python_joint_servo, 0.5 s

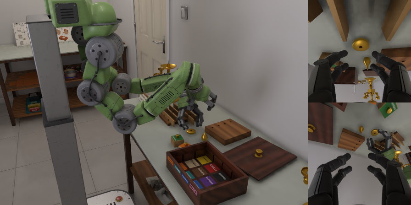R joints 32 -22 55 103 98 -143 -77, 473 -257 1010, 55 39 -74, -58 82 1, 41, tips 19 -29 147, 18 28 147, -18 28 147, -18 -28 147. L joints -24 6 36 60 66 -107 -123, 498 -129 828, -3 -56 -83, 100 -6 1, 58, tips 18 37 147, 18 -37 146, -18 -37 147, -18 37 146. Torso joints 693. Base. Camera -123 -1127 1495, 35 84 -42, 92 -40 -2
right.servo_j([0.553, -0.380, 0.958, 1.795, 1.704, -2.494, -1.338])
right.gripper.move(0.041)
right.move_thumb(0.019, -0.029, 0.147)
right.move_index(0.018, 0.028, 0.147)
right.move_middle(-0.018, 0.028, 0.147)
right.move_ring(-0.018, -0.028, 0.147)
left.servo_j([-0.415, 0.102, 0.629, 1.043, 1.144, -1.872, -2.141])
left.gripper.move(0.058)
left.move_thumb(0.018, 0.037, 0.147)
left.move_index(0.018, -0.037, 0.146)
left.move_middle(-0.018, -0.037, 0.147)
left.move_ring(-0.018, 0.037, 0.146)
torso.move(0.693)
base.move(0.000, 0.000, 0.000)

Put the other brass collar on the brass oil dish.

right.servo_j([0.553, -0.378, 0.957, 1.793, 1.704, -2.493, -1.338])
right.move_thumb(0.019, -0.028, 0.147)
right.move_middle(-0.018, 0.028, 0.146)
left.servo_j([-0.409, 0.124, 0.568, 1.014, 1.111, -1.795, -2.217])
left.move_index(0.018, -0.038, 0.146)
